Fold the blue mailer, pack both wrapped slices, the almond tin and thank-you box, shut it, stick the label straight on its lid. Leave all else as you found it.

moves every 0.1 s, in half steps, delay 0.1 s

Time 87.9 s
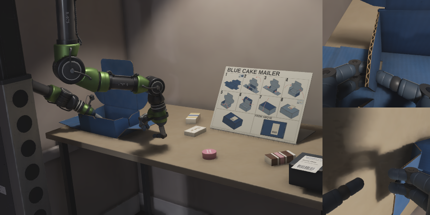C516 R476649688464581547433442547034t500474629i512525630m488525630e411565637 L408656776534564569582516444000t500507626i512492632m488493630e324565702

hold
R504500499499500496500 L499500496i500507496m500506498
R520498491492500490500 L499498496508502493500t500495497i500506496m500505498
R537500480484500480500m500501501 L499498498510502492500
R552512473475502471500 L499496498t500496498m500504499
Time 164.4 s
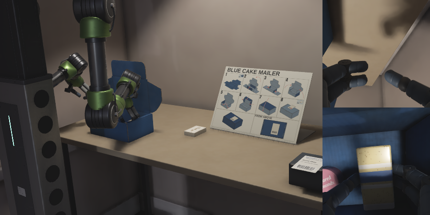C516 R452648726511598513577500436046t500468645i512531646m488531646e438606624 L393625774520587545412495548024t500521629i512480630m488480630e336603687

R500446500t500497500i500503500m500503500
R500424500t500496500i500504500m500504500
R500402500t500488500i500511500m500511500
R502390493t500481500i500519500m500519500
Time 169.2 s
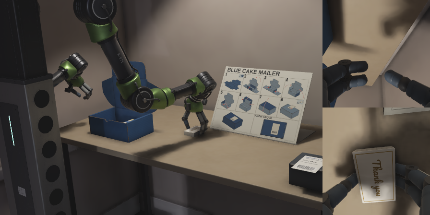C516 R526657715500600500574500433053t500465645i512535646m488535646e468601654 L393625774520587545412495548024t500521629i512480630m488480630e336603687

R499452498 L466496564
R499438498 L462496580
R499448498 L459496586503500501500
L460498581
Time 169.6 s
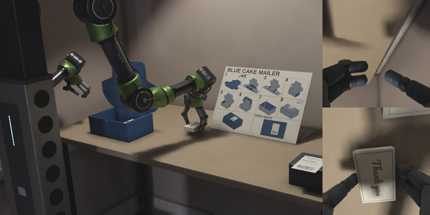C516 R526651715500600500574500433053t500465645i512535646m488535646e468601653 L389624784520587544413496548024t500521629i512480630m488480630e341604687

L466496570
L472496557500500500500
L482498537
hold
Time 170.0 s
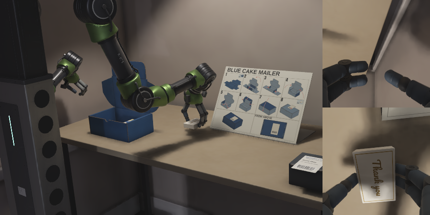C516 R526648715500600500574500433053t500465645i512535646m488535646e468600654 L384624795520587544413495548024t500521629i512480630m488480630e347606691

hold
L496498501
hold
hold
hold
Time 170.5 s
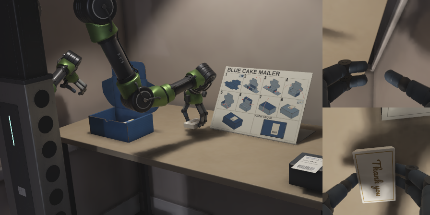C516 R526648715500600500574500433053t500465645i512535646m488535646e468600654 L383624797520587544413495548024t500521629i512480630m488480630e349606692

hold
R497494499 L499496498
R497486499e503490501 L499488498e500490500
R497474499e503476501 L499476498e500476500
R500460500e503460501 L499460498e500460500
R500444500e503448501 L499446498e501450502
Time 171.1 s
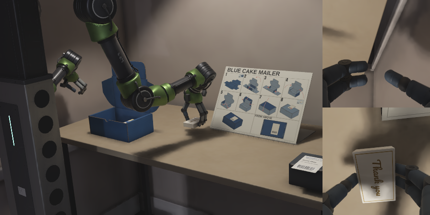C516 R526647715500600500574500433053t500465645i512535646m488535646e468599654 L383622797520587544413495548024t500521629i512480630m488480630e349605692

R499432498e503442503 L497432499e502444506
R499430498e503440501 L497430499e502442506
R499434498e503440501 L497434499e501442504
R497438499e503442501 L499440498e501442502
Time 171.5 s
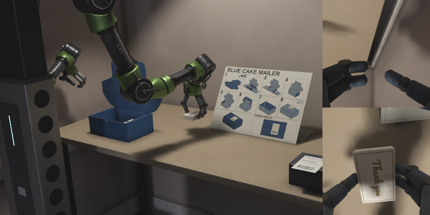C516 R526637715500600500574500433053t500465645i512535646m488535646e469591654 L383613797520587544413495548024t500521629i512480630m488480630e349597693

R497440499e501442502 L499440498e501442502
R497440499e501442502 L499440498e501442502
R497440499e503442501 L497440499e501442502
R499440498e503442501 L498440501e501442502
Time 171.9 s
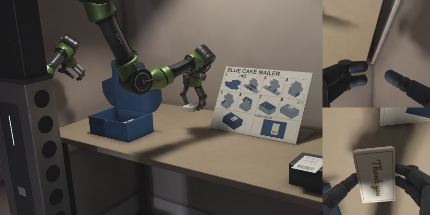C516 R526628715500600500574500433053t500465645i512535646m488535646e469582654 L383604797520587544413495548024t500521629i512480630m488480630e349588693

R499440498e503442501 L498440501e501442502
R499440498e503440501 L499442498e501442502
R499440498e503440501 L499442498e500442500
R497440499e503440501 L499442498e500442500
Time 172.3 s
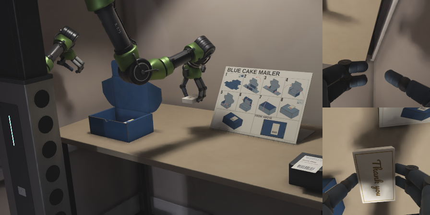C516 R526618715500600500574500433053t500465645i512535646m488535646e469573654 L383594797520587544413495548024t500521629i512480630m488480630e349578693

R497440499e501440502 L497442499e500442500
R497442499e501440502 L497442499e500442500
R497446499e501440502 L497446499e499442498
R499454498e501442502 L497454499e499442496
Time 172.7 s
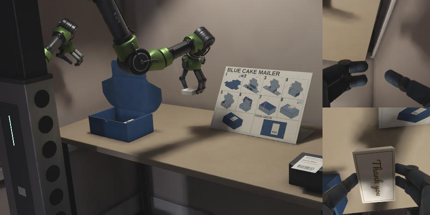C516 R526609715500600500574500433053t500465645i512535646m488535646e469564654 L383585797520587544413495548024t500521629i512480630m488480630e349569693

R499466498e501456502 L499468498e499456496
L499482498
hold
hold
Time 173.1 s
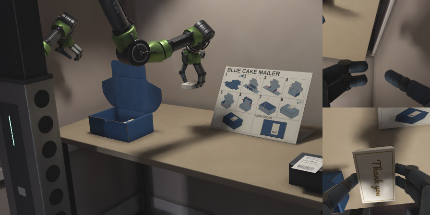C516 R526604715500600500574500433053t500465645i512535646m488535646e469556654 L383580797520587544413495548024t500521629i512480630m488480630e349562692

L497496499
hold
hold
hold
R476486487507492491500
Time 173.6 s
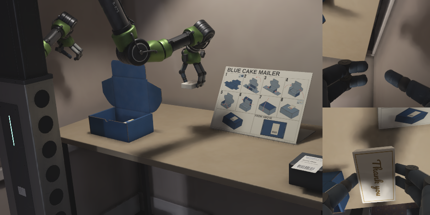C516 R526603715500600500574500433053t500465645i512535646m488535646e469556654 L383579797520587544413495548024t500521629i512480630m488480630e349561692

R454474474514482480500
R427462463520470469500
R408456459523460459500
R392458461522448456500
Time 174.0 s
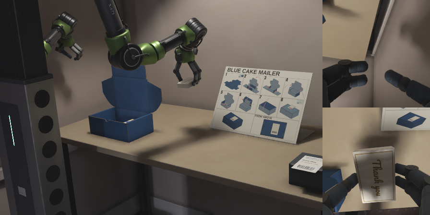C516 R520600712511599508580496441053t500465645i512535646m488535646e461559649 L383579797520587544413495548024t500521629i512480630m488480630e349561692

R381464467519436453500
R376478476514422452500
R373494485510412452500
R375514495504402454500
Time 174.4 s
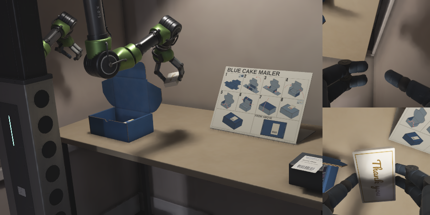C516 R502595707530592525593478471053t500465645i512535646m488535646e441562635 L383579797520587544413495548024t500521629i512480630m488480630e349561692

R375530503500394455500
R381544506495388459500
R385552511493386464500
R392556514489386470500
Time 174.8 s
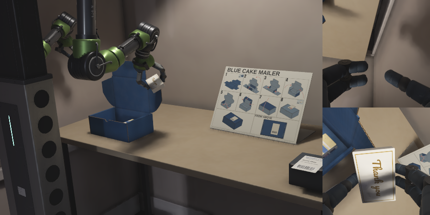C516 R483599708532584543586455523053t500465645i512535646m488535646e430561621 L383579797520587544413495548024t500521629i512480630m488480630e349561693

R399560520488386473500
R407562530484384474500
R413566541483384477500
R419566553478386476500
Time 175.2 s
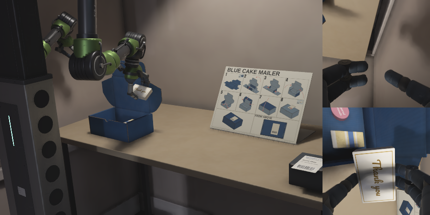C516 R467609712515584552548448570053t500465645i512535646m488535646e432560616 L383579797520587544413495548024t500521629i512480630m488480630e349561693

R422568561478386476500
R422564567476388475500
R424562571473388474500
R424554571471390474500
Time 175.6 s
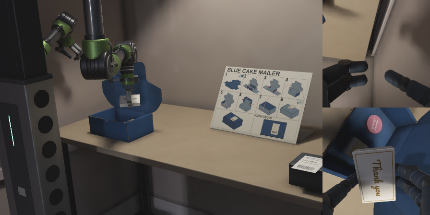C516 R454620722496589545490455589053t500465645i512535646m488535646e439562626 L383579797520587544413495548024t500521629i512480630m488480630e349561693

R423546569469394473500
R425536562469400473500
R425526558469406475500
R431518549471414474500
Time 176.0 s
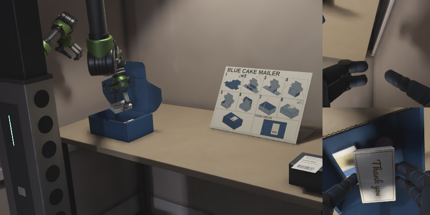C516 R442628732489597524437475573053t500465645i512535646m488535646e440562644 L383579797520587544413495548024t500521629i512480630m488480630e349561693

R435512543472422476500
R442512534475432479500
R450512527479444482500
R468508516484462487500
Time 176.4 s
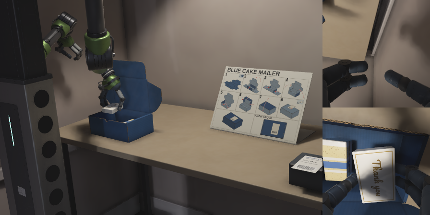C516 R432630739496600505410494543053t500465645i512535646m488535646e436559659 L383579797520587544413495548024t500521629i512480630m488480630e349561693

R482504509
hold
R499500498500498500500
hold
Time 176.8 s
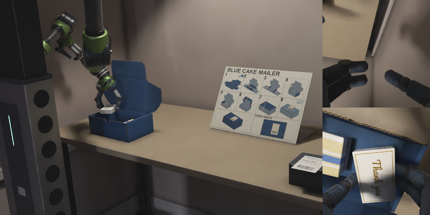C516 R429631741500600500405500531053t500465645i512535646m488535646e433557664 L383579797520587544413495548024t500521629i512480630m488480630e349561693

hold
hold
hold
R499520498
R499544498
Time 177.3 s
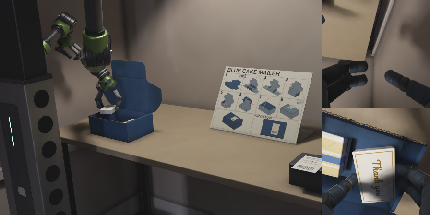C516 R429632741500600500405500531053t500465645i512535646m488535646e433557664 L383579797520587544413495548024t500521629i512480630m488480630e349561693

R499564498
R501572497
R500570496
R501562497
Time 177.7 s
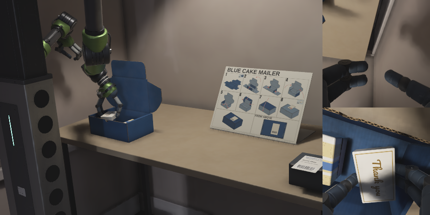C516 R429641741500600500405500531053t500465645i512535646m488535646e432556667 L383579797520587544413495548024t500521629i512480630m488480630e349561693

R500550496
R500538496
R500524496
hold
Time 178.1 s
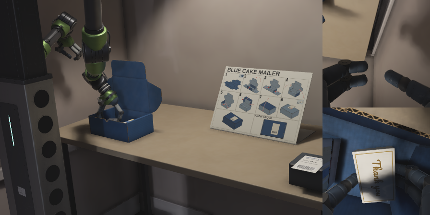C516 R429649741500600500405500531053t500465645i512535646m488535646e431554671 L383579797520587544413495548024t500521629i512480630m488480630e349561693

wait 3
Li500500501
Lt500507506i500494506m500494506
R499498498 Lt500524516i500477515m500477515
Lt500542517i500459516m500459517
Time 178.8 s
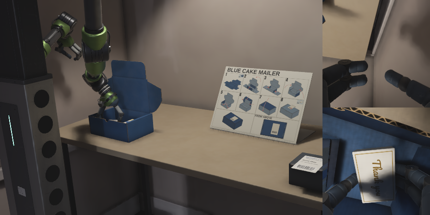C516 R429651740500600500405500531053t500465645i512535646m488535646e431554672 L383579797520587544413495548027t500522631i512478632m488479632e349561693

Lt500542509i500455508m500455508
Li500470501m500470501
Lt500515498i500485498m500485498
Li500495499
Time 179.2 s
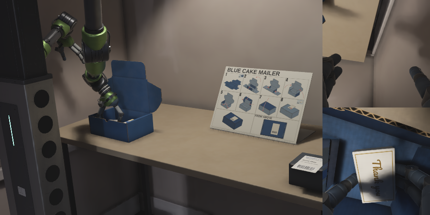C516 R429650740500600500405500531053t500465645i512535646m488535646e431554672 L383579797520587544413495548121t500569647i512431648m488431648e349561693

Lt500503499
Rt500506499i500494499m500495499
Rt500502500i500498500m500498500
R500494500t500499500i500501500m500501500
R500484500t500498500i500502500m500502500
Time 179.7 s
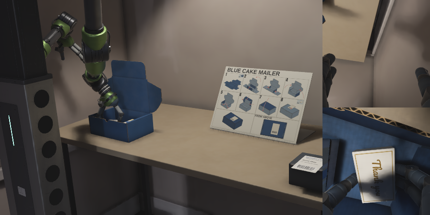C516 R429650740500600500405500531054t500464645i512535646m488535646e431554672 L383579797520587544413495548126t500575645i512426646m488426647e349561693

R499468498t500497500i500504500m500504500
R501446497t500496500i500504500m500505500
R500426496t500494500i500505500m500506500
R500404496i500504500
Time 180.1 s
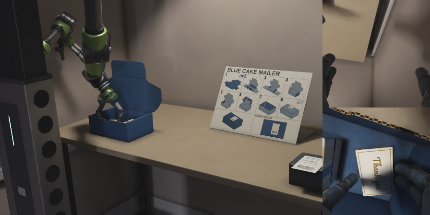C516 R429645741500600500405500531062t500460645i512539646m488540646e432555670 L383579797520587544413495548126t500575645i512426646m488426647e349561693

R500394496
R501416497
hold
hold
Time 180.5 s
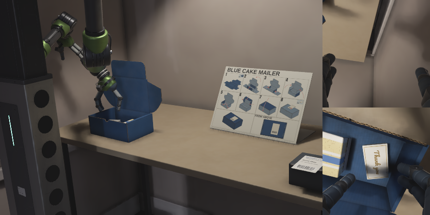C516 R429631741500600500405500531069t500457645i512542646m488543646e433557664 L383579797520587544413495548126t500575645i512426646m488426647e349561693

hold
R499496498
hold
R502496495t500505500i500496500m500496500 L502500495502502499500t500496500i500504500m500504500
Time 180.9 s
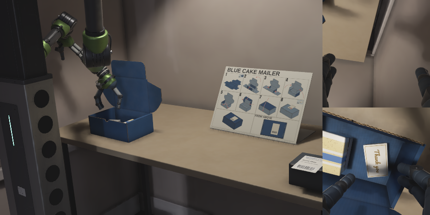C516 R429629741500600500405500531069t500456645i512542646m488543646e433557664 L383579797520587544413495548126t500575645i512426646m488426647e349561693

R515484484504498499500t500512500i500488500m500488500 L513512489501514502500t500488500i500512500m500512500
R534468470506496498500t500512500i500488500m500488500 L529522481501530502500t500488500i500512500m500511500
R559446459512488498500t500503500i500498500m500497500 L551524466503548503500t500489500i500511500m500511500
R580430456519478495500t500504500i500497500m500497500 L572522452507562502500t500489500i500511500m500511500
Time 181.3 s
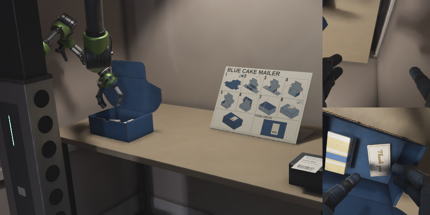C516 R432627739500600502405500530048t500467645i512532646m488533646e434558661 L385581796523588543417494556108t500563646i512438647m488438647e348561691

R594422455528466490500i500497500m500497500 L584528450511572502500t500489500i500511500m500511500
R604418453532458484500t500504500i500495500m500495500 L587540457511578500500t500489500i500511500m500511500
R606412440534460481500t500502500i500499500m500498500 L586552468509582501500t500489500i500511500m500511500
R604404425534466481500t500505499i500496499m500496499 L587556476508584499500t500489500i500511500m500511500
